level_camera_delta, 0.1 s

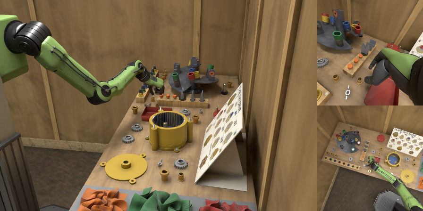R -25 672 1545, -1 93 36, 100 0 1, 16, tips 15 25 125, 15 68 125, 6 44 75, -10 40 66. Base. Camera 782, -1 44 90, 100 2 0

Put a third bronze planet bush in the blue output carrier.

R506507490502503499499t500500500i500500500m500500500r500500499 B500500500
